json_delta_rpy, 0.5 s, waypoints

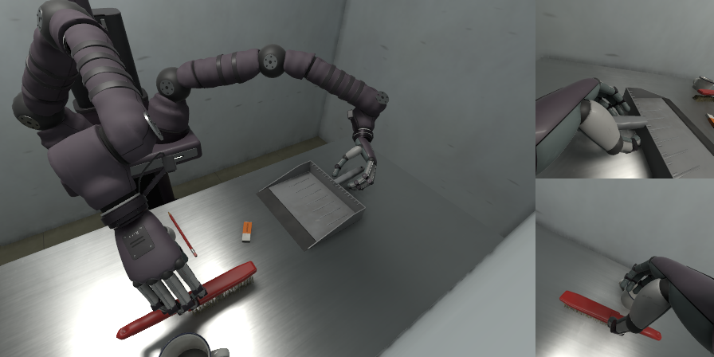R 732 -5 151, 5 26 -96, 100 -1 5, 61, tips 15 4 140, 21 80 141, 4 80 140, -12 81 136, -27 84 121. L 614 527 46, 8 -79 -61, -100 -4 -8, 50, tips 15 -9 140, 21 -74 141, 4 -74 140, -12 -75 136, -28 -78 121. Camera 994 -34 608, -60 42 -68, 54 84 5

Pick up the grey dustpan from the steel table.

{"right": {"position": {"x": 0.1, "y": 0.0, "z": 0.0}, "grip": 0.55, "thumb": {"thumb_x": 0.1, "thumb_y": -0.3, "thumb_z": 0.0}, "index": {"index_x": 0.0, "index_y": 0.2, "index_z": 0.0}, "middle": {"middle_x": 0.0, "middle_y": 0.6, "middle_z": 0.7}, "ring": {"ring_x": 0.0, "ring_y": -0.2, "ring_z": 0.0}, "little": {"little_x": 0.0, "little_y": -0.2, "little_z": 0.0}}, "left": {"position": {"x": -2.0, "y": -6.5, "z": 5.8}, "grip": 0.45, "thumb": {"thumb_x": 0.2, "thumb_y": 0.8, "thumb_z": -0.4}, "index": {"index_x": 0.0, "index_y": 0.1, "index_z": -0.1}, "middle": {"middle_x": 0.0, "middle_y": 0.6, "middle_z": 0.1}, "ring": {"ring_x": 0.0, "ring_y": -0.2, "ring_z": 0.0}, "little": {"little_x": 0.0, "little_y": -0.2, "little_z": 0.1}}}
